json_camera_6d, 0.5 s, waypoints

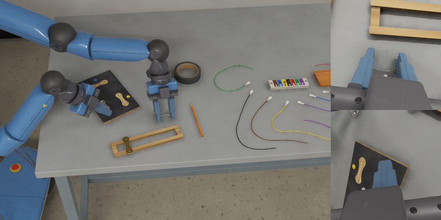R -193 6 1463, 61 38 70, -37 91 -17, 0. L -1 21 1485, 11 92 37, -97 18 -17, 38. Camera 1126, 0 -68 -74
{"right": {"position": [-0.193, 0.006, 1.463], "rotation": [0.703, 0.151, -0.695, -0.368, 0.914, -0.173], "gripper": 0.000}, "left": {"position": [-0.001, 0.021, 1.485], "rotation": [0.224, 0.340, -0.913, -0.969, 0.182, -0.170], "gripper": 0.038}}

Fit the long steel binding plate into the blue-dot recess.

{"right": {"position": [-0.193, 0.006, 1.463], "rotation": [0.703, 0.151, -0.695, -0.368, 0.914, -0.173], "gripper": 0.000}, "left": {"position": [-0.074, -0.069, 1.562], "rotation": [0.226, 0.342, -0.912, -0.968, 0.181, -0.172], "gripper": 0.038}}
